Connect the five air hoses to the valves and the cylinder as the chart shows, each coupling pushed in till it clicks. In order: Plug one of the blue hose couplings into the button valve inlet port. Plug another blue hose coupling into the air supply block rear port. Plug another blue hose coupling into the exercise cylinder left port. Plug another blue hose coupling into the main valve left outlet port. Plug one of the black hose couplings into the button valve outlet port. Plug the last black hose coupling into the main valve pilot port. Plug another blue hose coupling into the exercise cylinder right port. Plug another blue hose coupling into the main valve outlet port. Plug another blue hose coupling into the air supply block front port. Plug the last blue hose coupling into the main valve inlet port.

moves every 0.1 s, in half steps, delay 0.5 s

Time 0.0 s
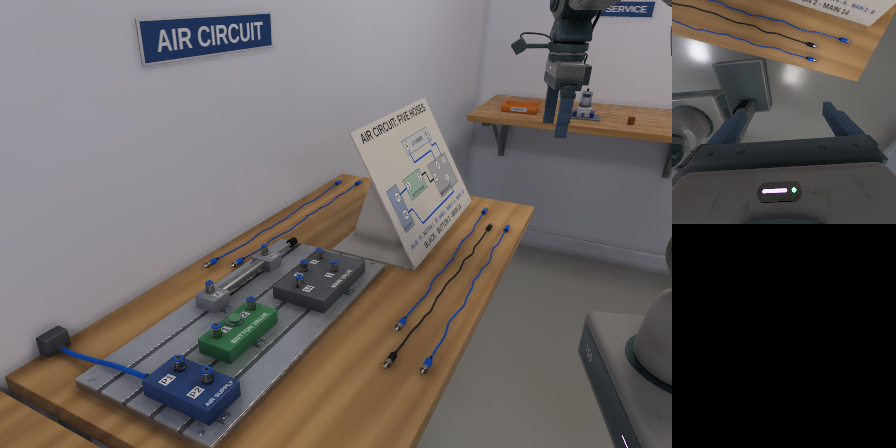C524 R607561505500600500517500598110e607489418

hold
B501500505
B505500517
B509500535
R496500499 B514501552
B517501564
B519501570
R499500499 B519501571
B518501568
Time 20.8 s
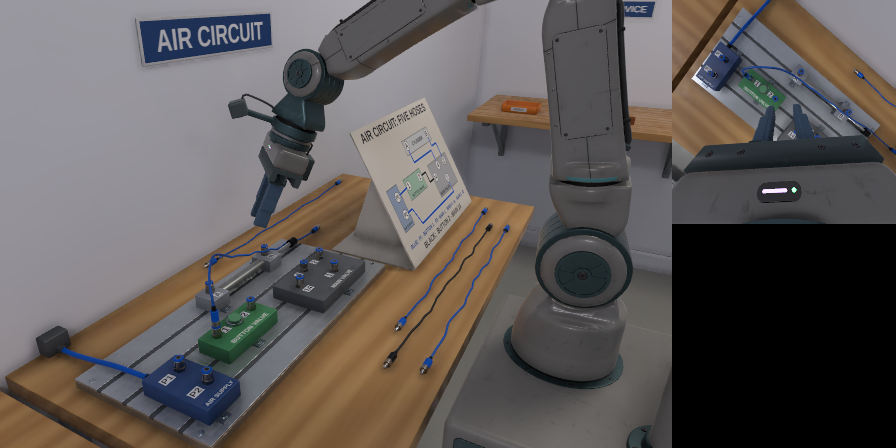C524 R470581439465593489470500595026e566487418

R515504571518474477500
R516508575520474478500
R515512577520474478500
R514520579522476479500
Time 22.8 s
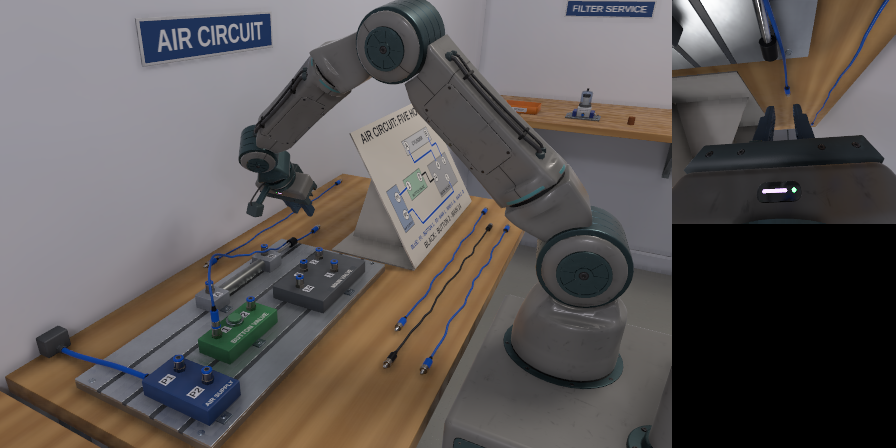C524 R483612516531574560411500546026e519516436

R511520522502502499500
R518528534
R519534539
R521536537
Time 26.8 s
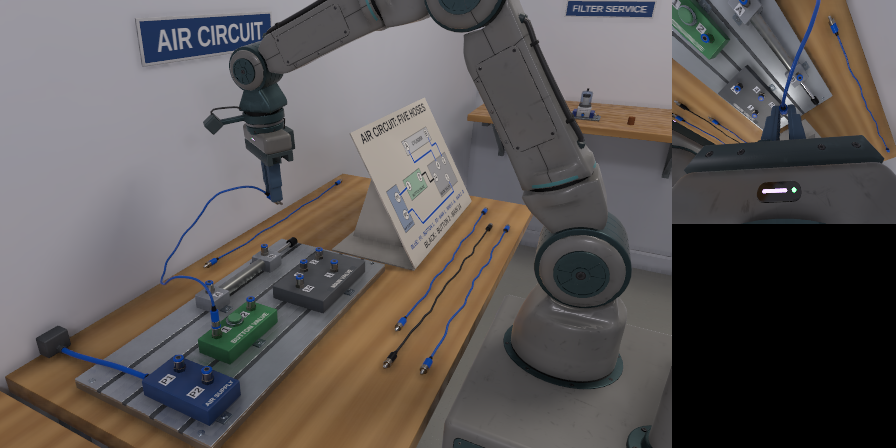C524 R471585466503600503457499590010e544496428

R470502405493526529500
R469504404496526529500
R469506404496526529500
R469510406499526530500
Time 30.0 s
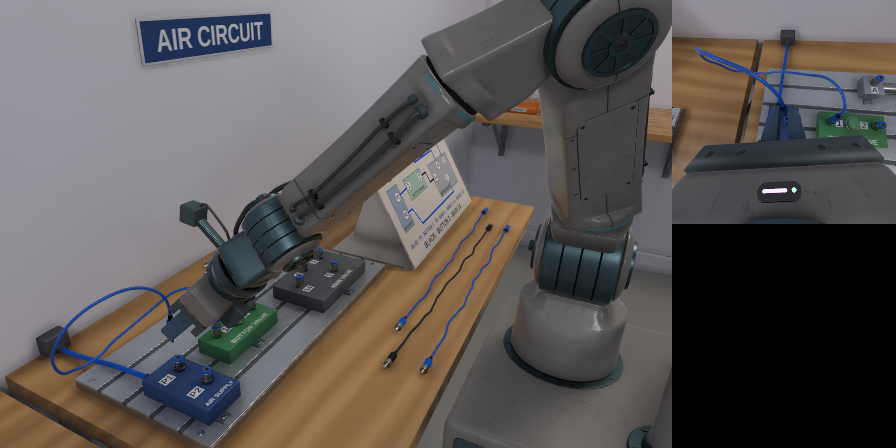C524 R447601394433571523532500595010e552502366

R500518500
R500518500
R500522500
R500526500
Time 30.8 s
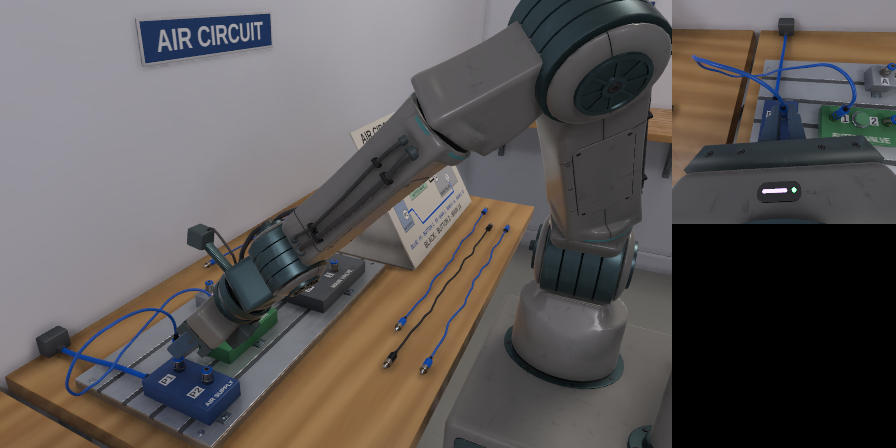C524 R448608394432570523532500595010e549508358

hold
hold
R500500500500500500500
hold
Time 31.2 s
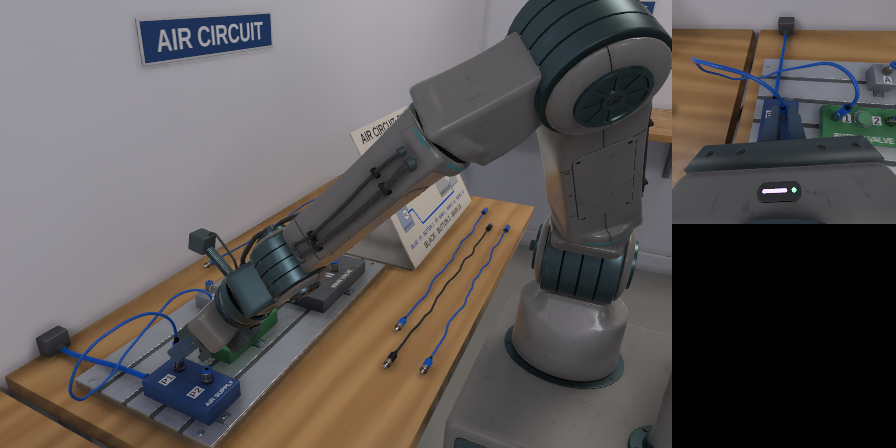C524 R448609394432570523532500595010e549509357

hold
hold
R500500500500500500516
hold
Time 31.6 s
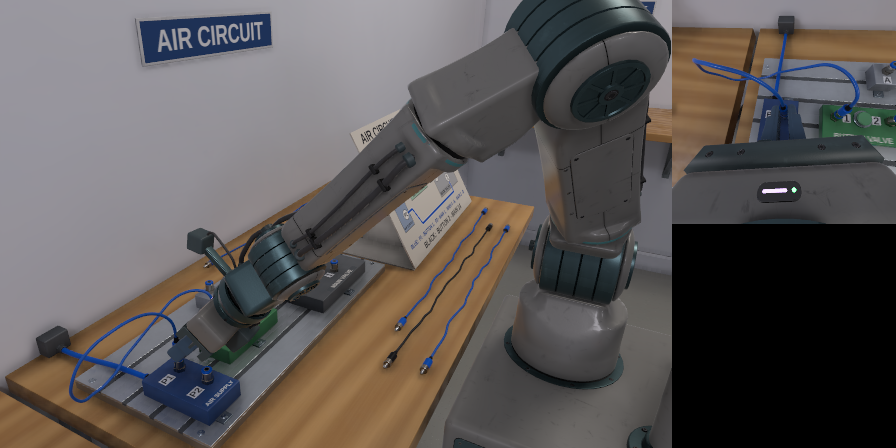C524 R448609394433570523532500595010e549509358

hold
hold
hold
R509496498
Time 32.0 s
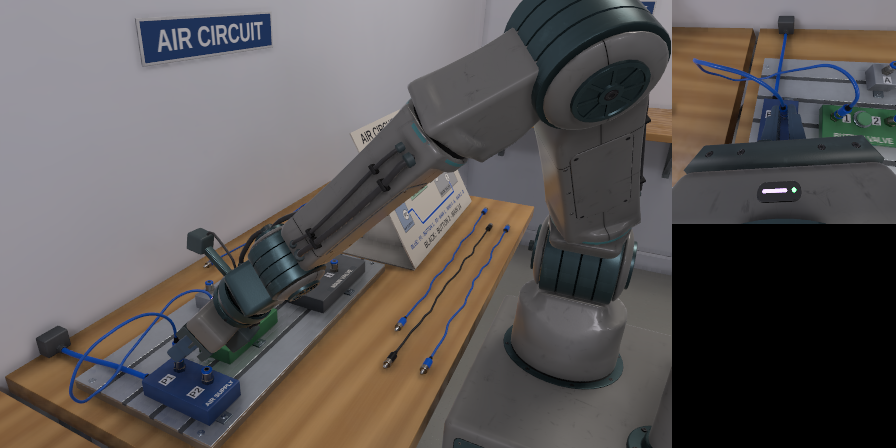C524 R448609394433570523532499595022e549509358

R519490497499500498500
R524478498497502497500
R524468504498506494500
R520458512497512490500
R518450521494518487500
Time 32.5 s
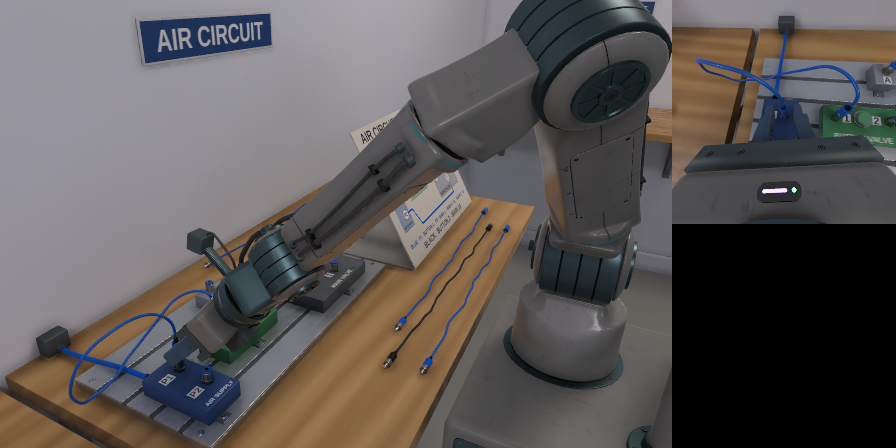C524 R448609394433570523532499595026e549509358

R510446534492524484500
R502444543489528481500
R497446549488530479500
R497448552486530480500
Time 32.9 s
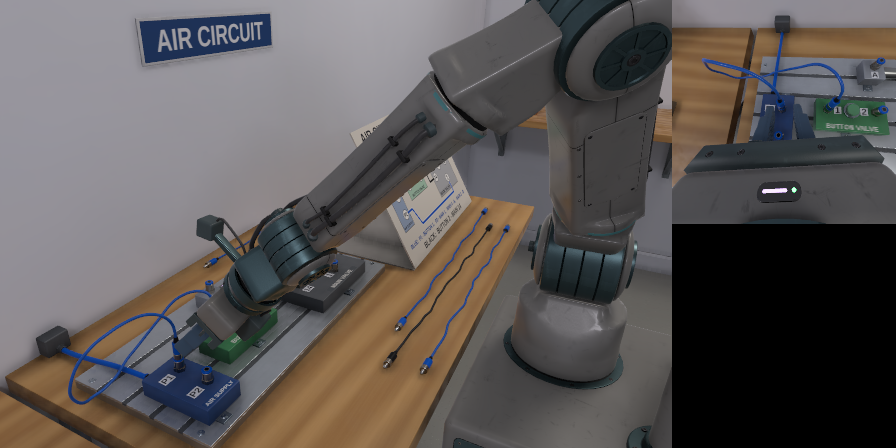C524 R453603394437573525536500593026e555501366

R497456552485530479500
R497462555483530480500
R495472562483530480500
R496478566483530483500
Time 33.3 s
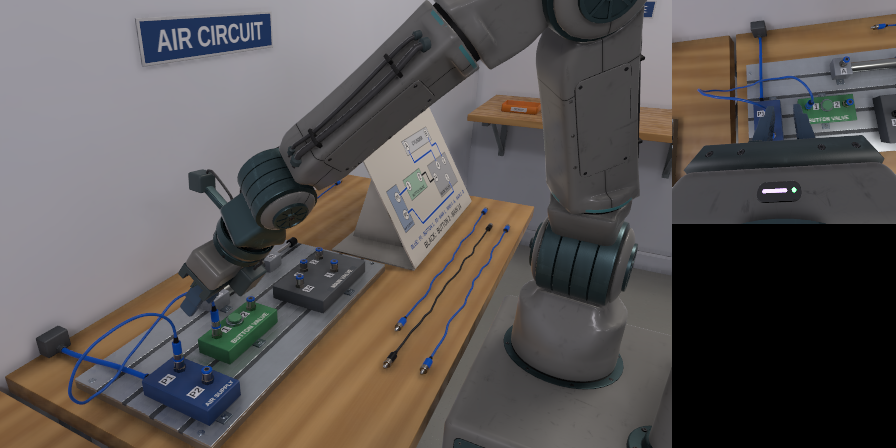C524 R454593401450582529551501586026e556494381

R494486568482530484500
R495490569480530485500
R494494570480530485500
R494498570478530487500
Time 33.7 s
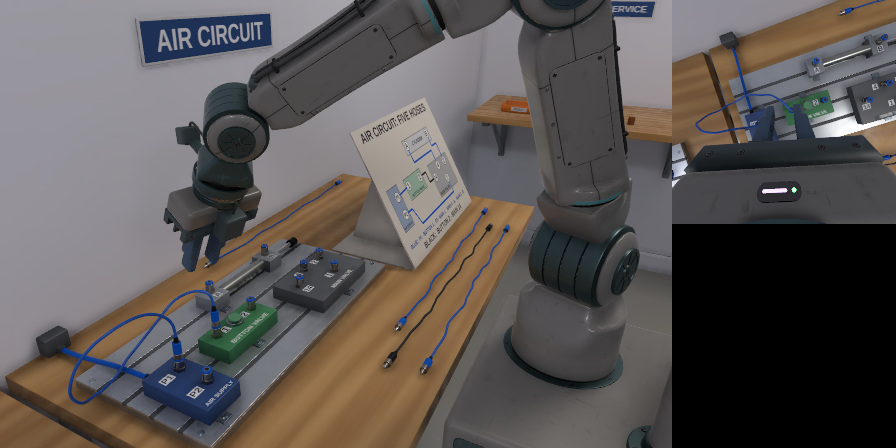C524 R453583414472592528571501571026e551493392

R494502570480530488500
R494502570478530490500
R494504570477530491500
R494508570476530494500
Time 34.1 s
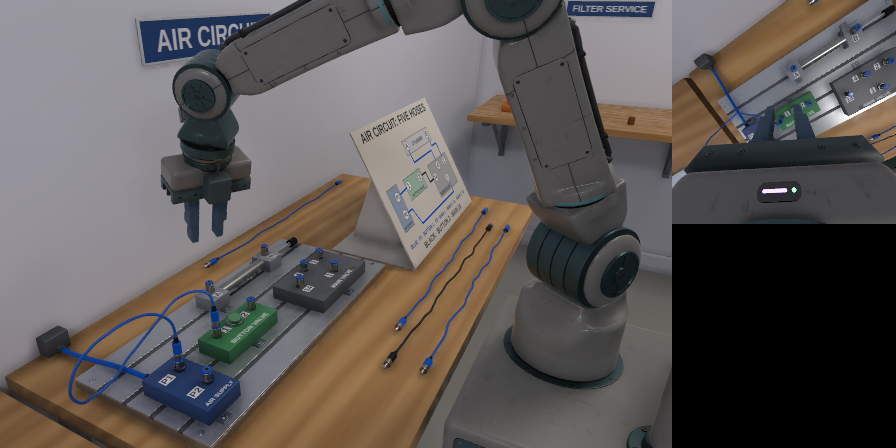C524 R452581428487597518585501553026e541496397

R494512568476530494500
R493514563475530495500
R493518560476530496500
R493522560475530498500
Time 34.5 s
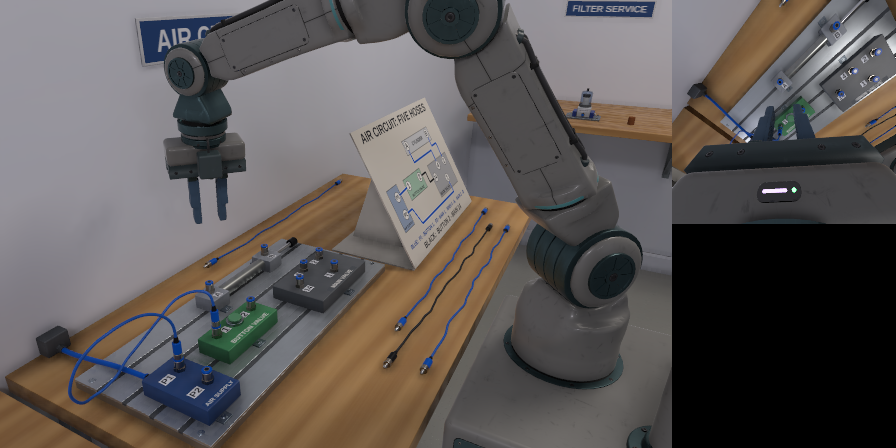C524 R450582442498600504594501534026e530502406

R493524558476530499500
R495528556474530501500
R495532554476532502500
R497534552475532505500
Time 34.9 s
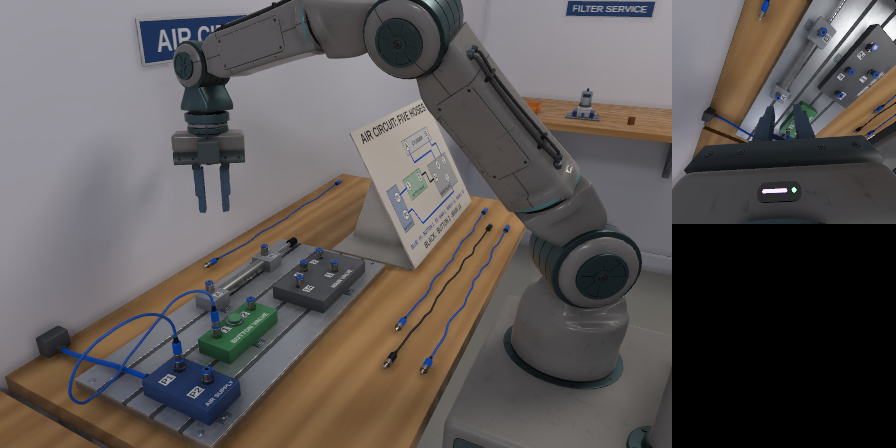C524 R449585456501599486599501512026e522509417

R497536549475530505500
R497538549475530505500
R498542551475530508500
R500544550476530509500
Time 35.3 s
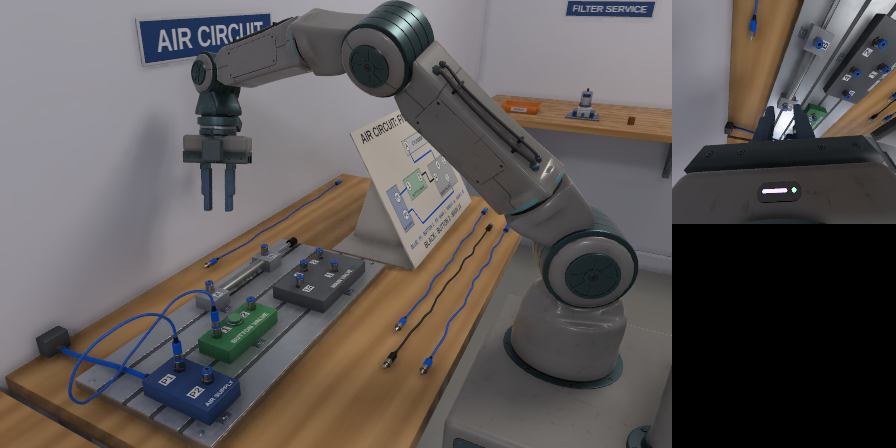C524 R448590468496595469599500489026e517517431

R501544548478530511500
R500546550479530512500
R500544547479528512500
R499540543481524511500
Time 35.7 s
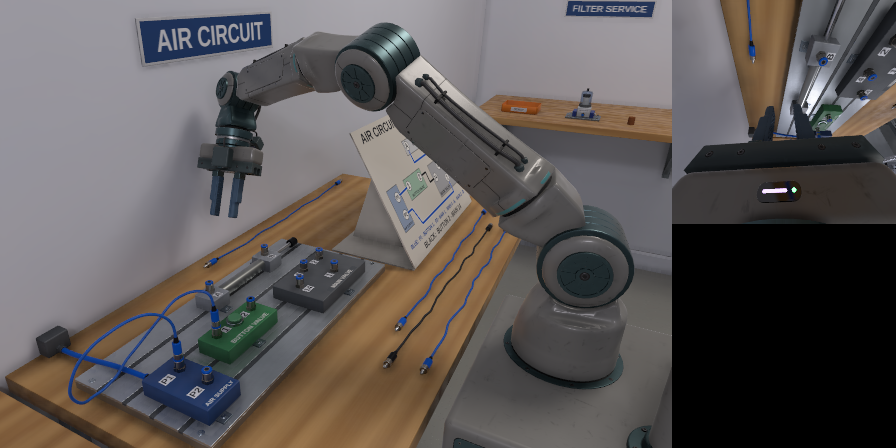C524 R447599478484588454595500468026e515524443

R500534534485520510500e503528531
R499528527489516509500
R499516517494510505500
R499506508
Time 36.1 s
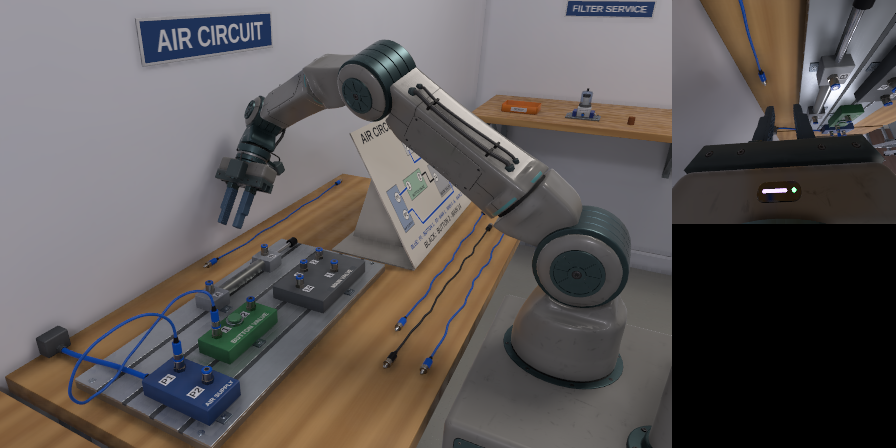C524 R447608489467578446586500448026e517530455

hold
hold
R493508488500500500507
R484516477500498500521
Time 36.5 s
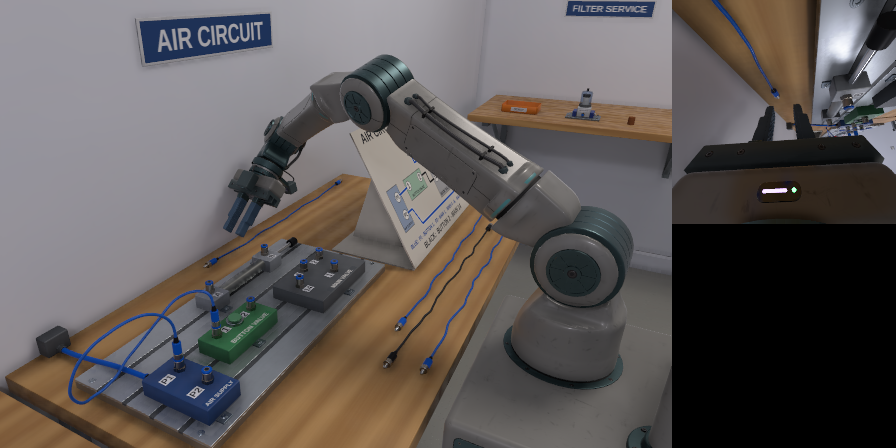C524 R447614495456571444579500439026e517535460

R475526467
R469532463500498500506
R473534465500498500500
R477532472
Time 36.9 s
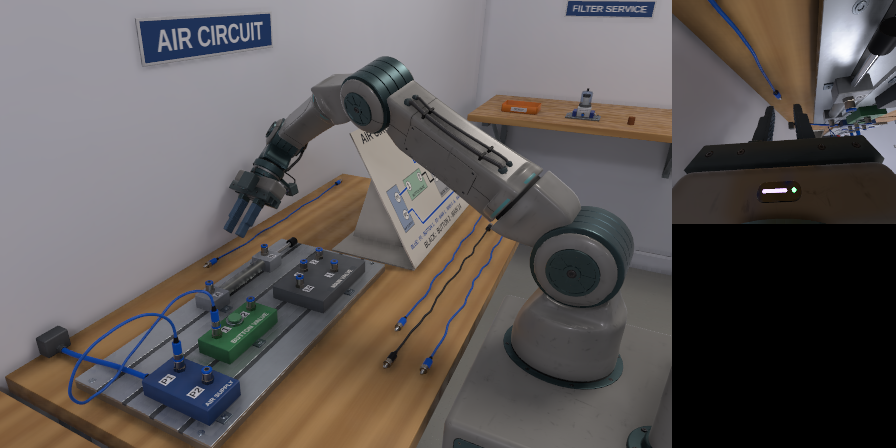C524 R446614494456571444579500438034e517536460

R487524485
R494516492
R499510496
R500508497500498500500
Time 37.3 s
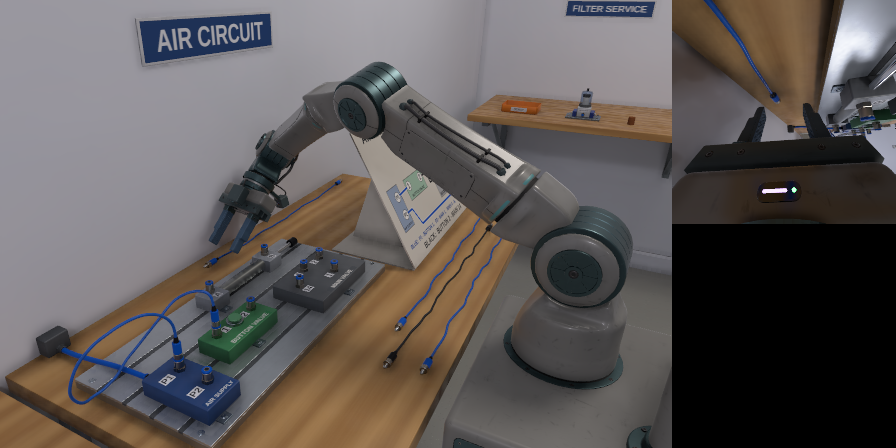C524 R441621487457571444580500440053e514538458

R499508498
R500508500
R500508500
R500506500
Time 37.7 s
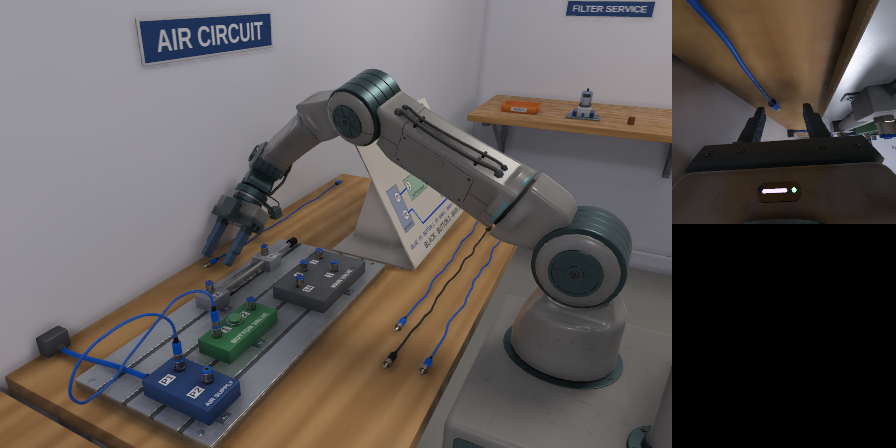C524 R439625484457571444580500440053e512540457

R500506500
hold
hold
R500506500500500500460
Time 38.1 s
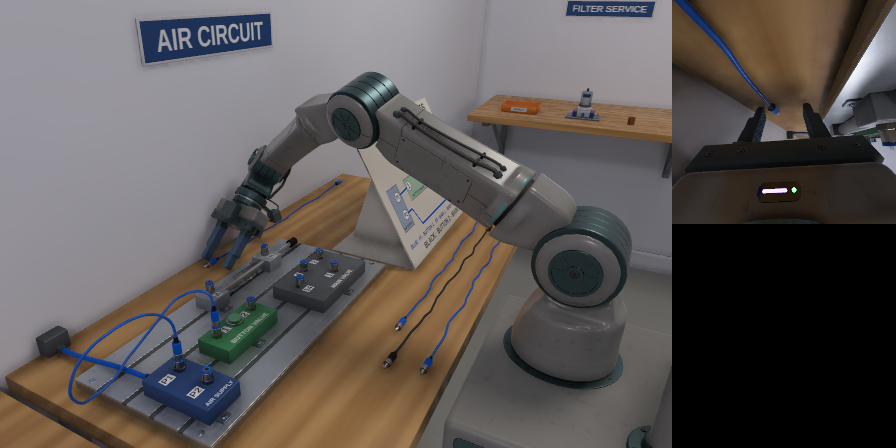C524 R439626484458571443580500440054e512541457

R500506500500500500460
R497506503501502502464
hold
hold
hold
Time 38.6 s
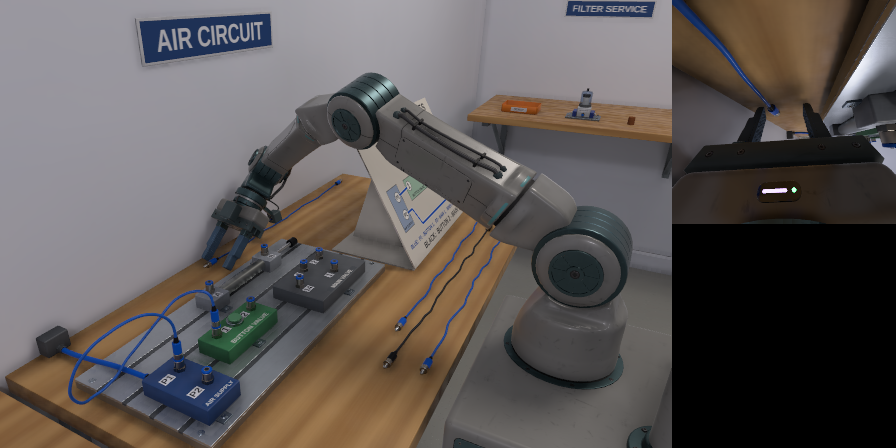C524 R439626484458570443580499441036e512541458

R497496500503500500500
R497482500504498499500
R500460494506496498500
R505442491508494494500
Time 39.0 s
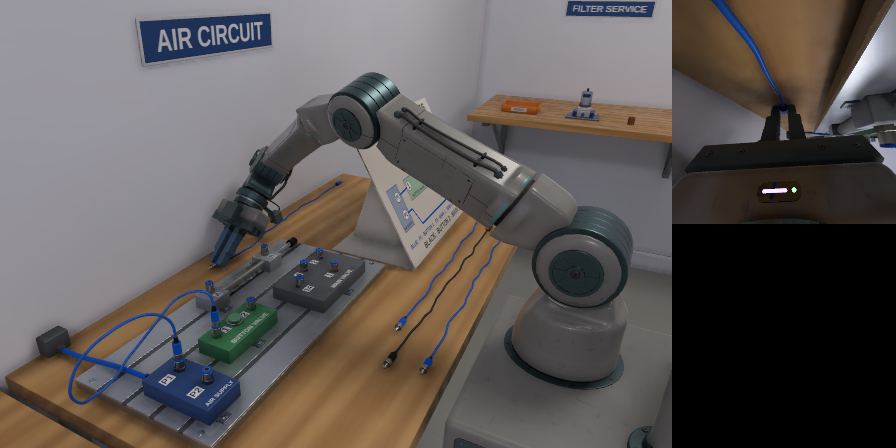C524 R439626484458570443580500440011e512541458

R508430485512490493500
R510426481517484489500
R511426475521480488500e500460450
R511434473523478486500e498464447
R511446473525476487500
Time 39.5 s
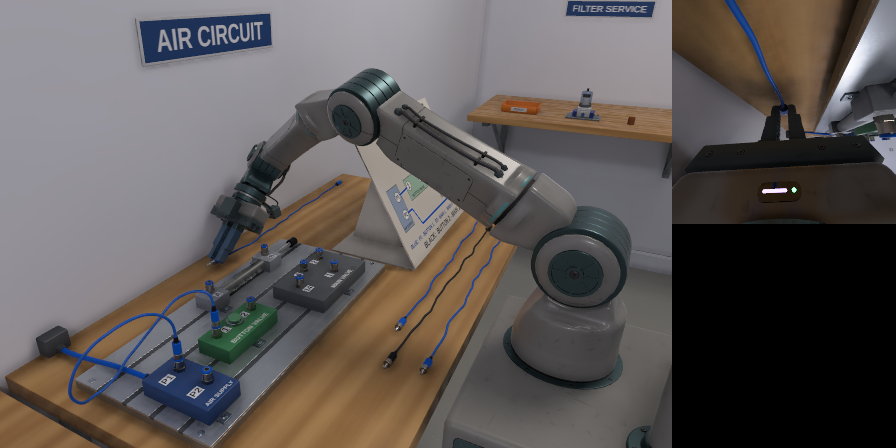C524 R439621484459573444581501442011e513536455

R511458473525474487500
R508468472527472488500
R505476475526472491500
R504478476528474493500
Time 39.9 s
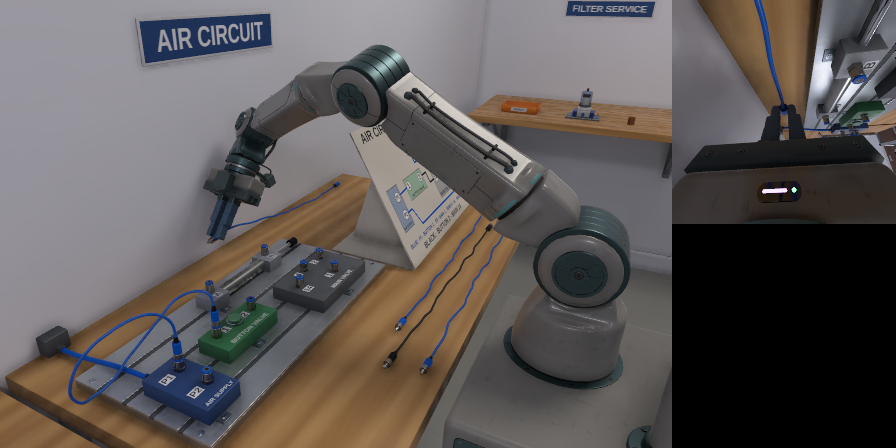C524 R441608480470581449587501450011e514529448

R504482476528474493500
R501484476526472494500
R502486477527472495500
R503488479527472498500
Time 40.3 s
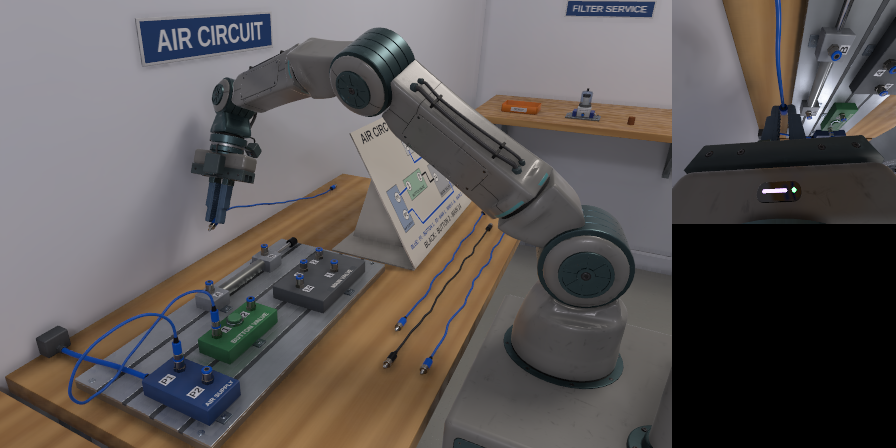C524 R443598474486591461594501467011e513523438

R502486477528472500500
R502488477527474501500
R502490477527474501500
R502494477528472502500
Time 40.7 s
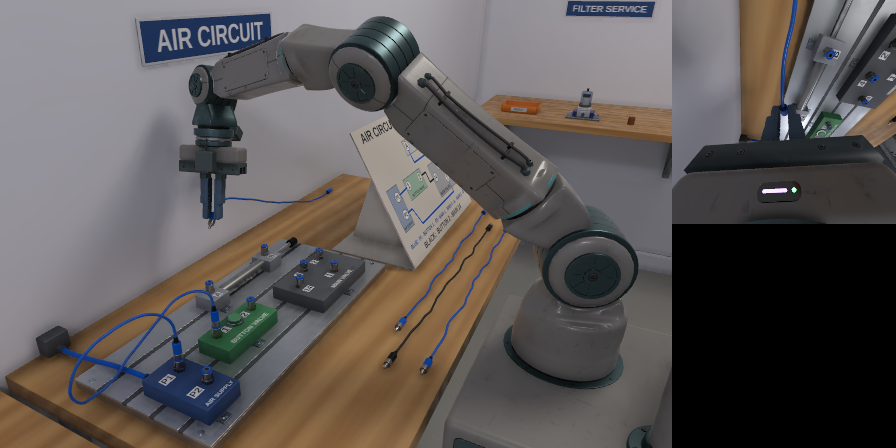C524 R443594469497598480599501489011e514519426

R502494477528472505500
R504496476526472507500
R505496475526472507500
R505500475525474508500
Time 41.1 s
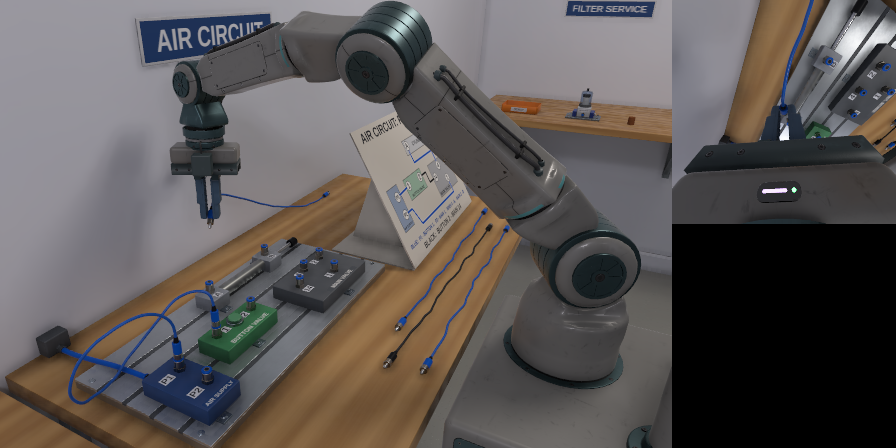C524 R444592464499600499600501509011e517513415

R504502473526474509500
R502506475525472511500e532480455
R502510475524472514500e534484456
R504514473524472514500e534484463
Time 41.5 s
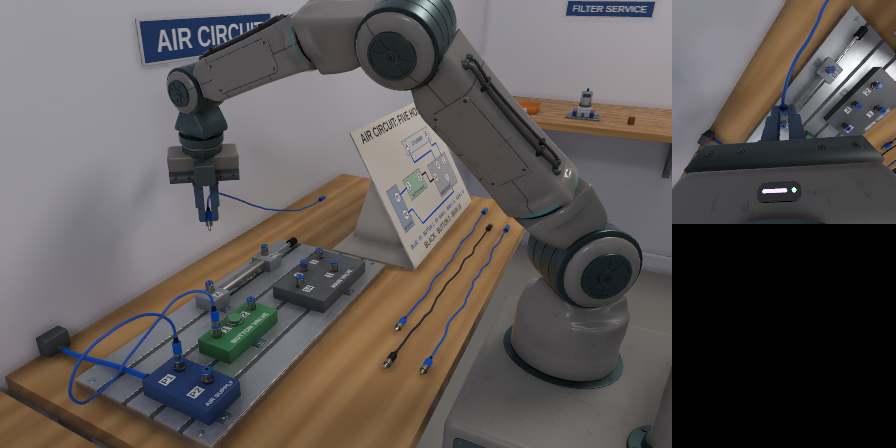C524 R445590459493598518595501530011e523507405

R504516473523472515500e531486466
R504518473521474516500e527490467
R504522473520474517500e523494465
R504522476520474517500
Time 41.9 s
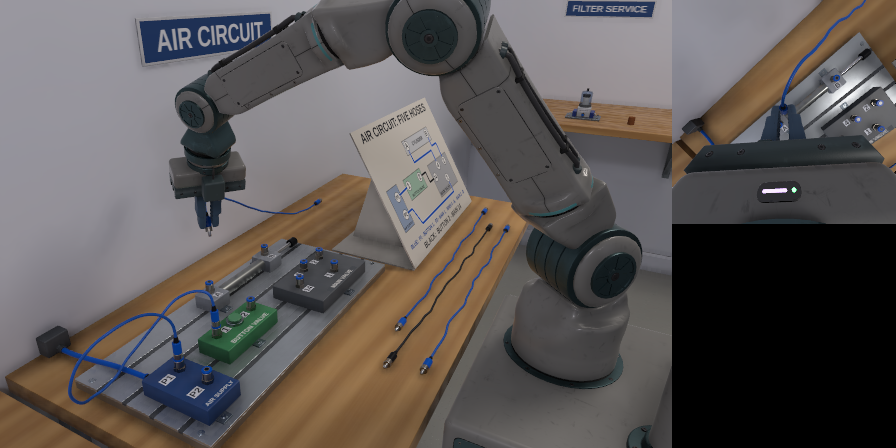C524 R445591454481592533588501548011e531503396

R502520480518476516500
R501518483514480514500
R501514486510484512500
R502510490506490508500
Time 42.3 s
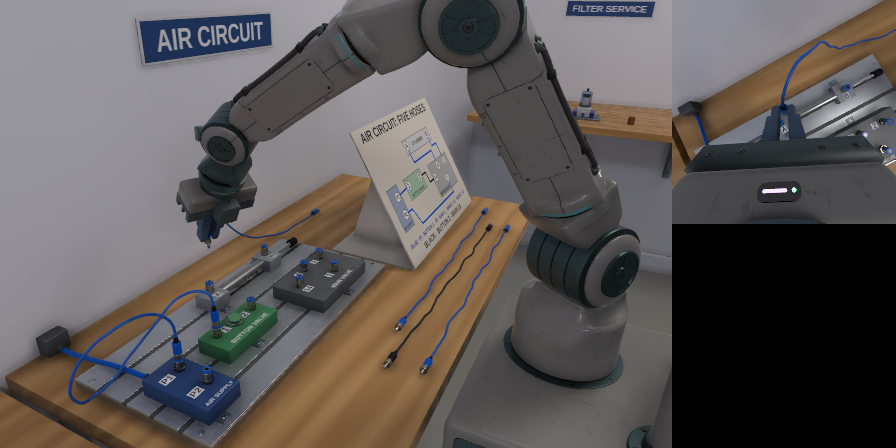C524 R446595449463583542576501565011e536501389

hold
hold
R500500500500500500500
hold
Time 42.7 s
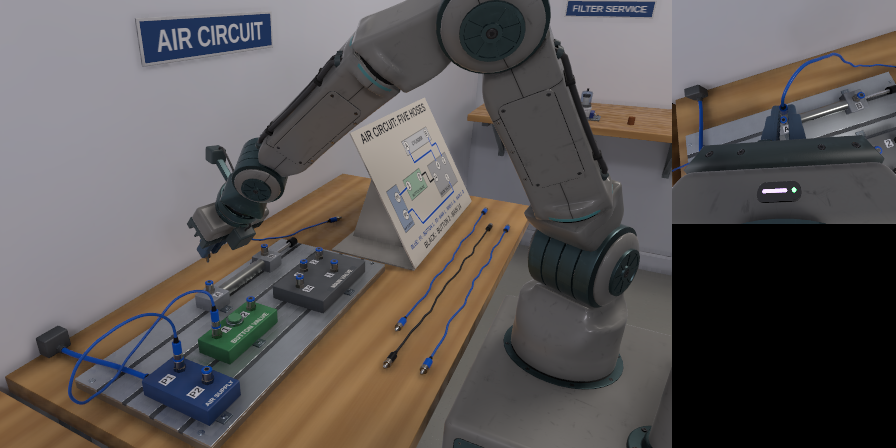C524 R446599445447573544564500576011e538502383

hold
R500510500
R500520500
R498528501
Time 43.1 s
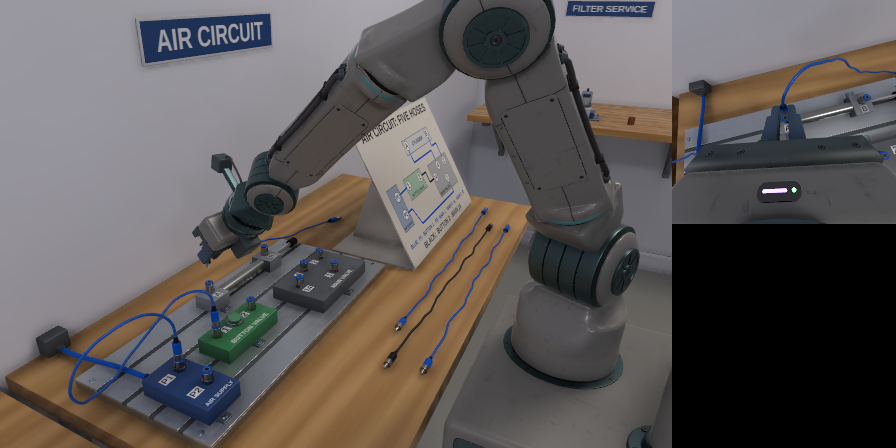C524 R447600444444571544562500578011e538502382

R498526501
R500522500
R500520497
R500518500
R500520500
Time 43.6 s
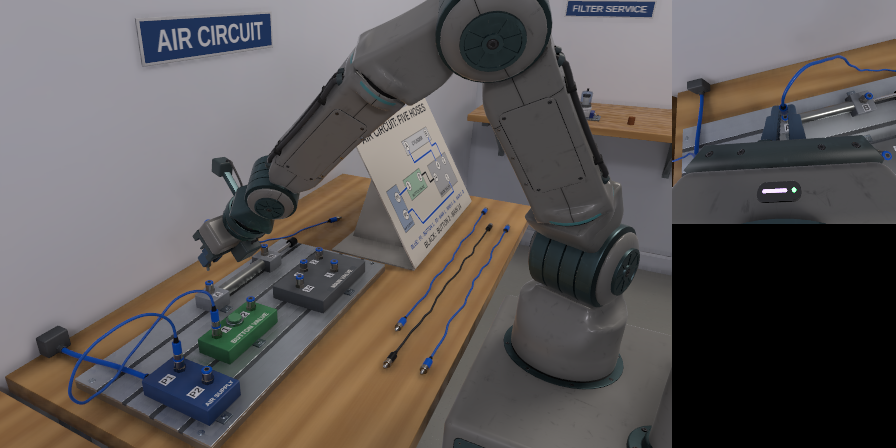C524 R447602444444571544562500578011e535504381

R500524500
R499526498
R499524498
hold
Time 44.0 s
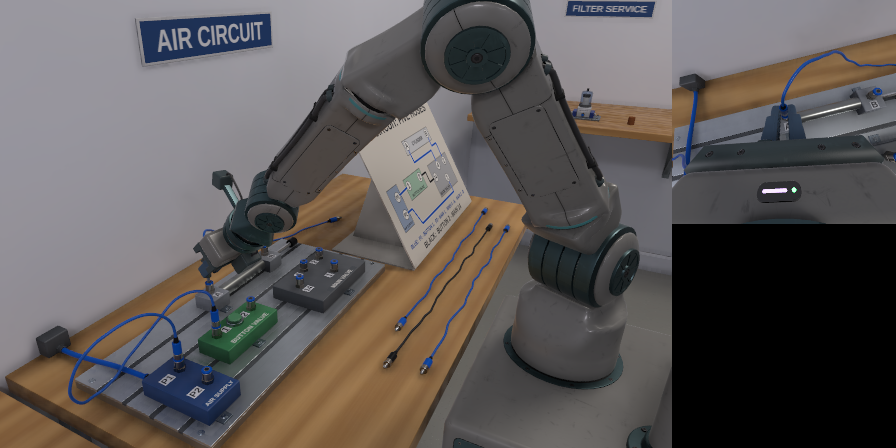C524 R447607444444570544562500578011e533506380

R500510500
R500506500
R500504500
hold
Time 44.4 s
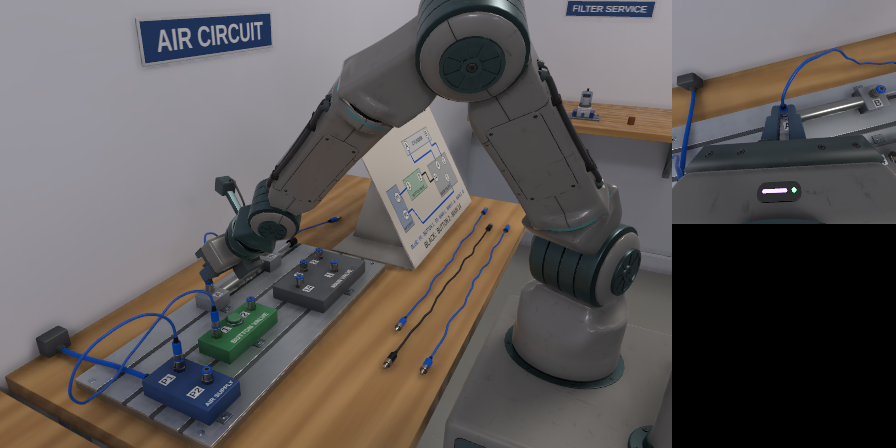C524 R447609444443569545562500578011e531508379

hold
R500500500500500500500
hold
hold
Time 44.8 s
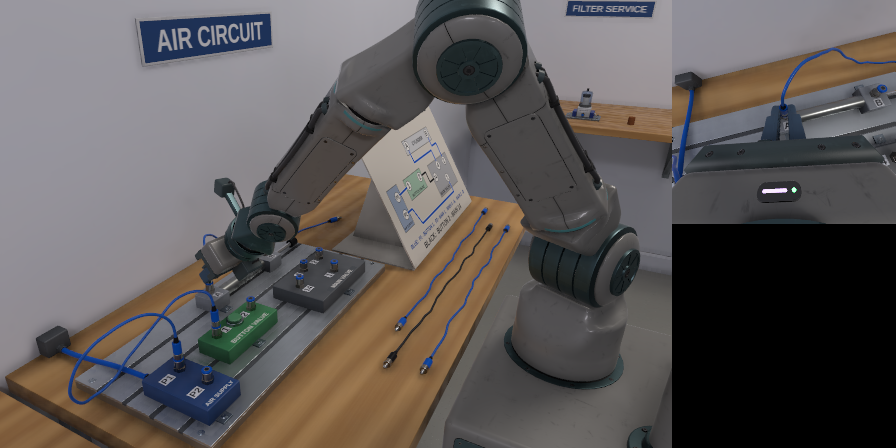C524 R446609444444570545562500578011e531508379

hold
R500500500500500500515
hold
hold
